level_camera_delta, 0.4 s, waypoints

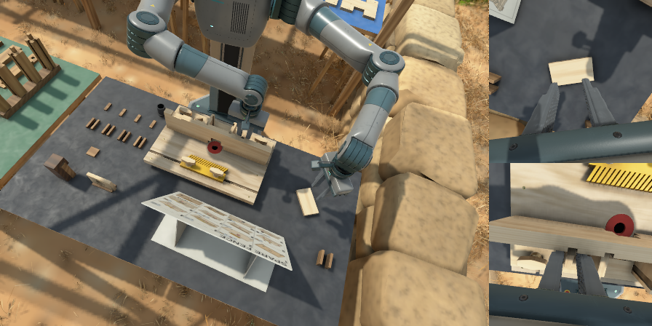R 101 830 555, 0 100 1, -94 0 35, 20. L 364 818 352, 0 100 1, -21 -1 98, 40. Base. Camera 1748, 11 87 48, 99 -13 0

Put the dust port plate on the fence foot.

R491426497500504500500 L500500500 B500500500
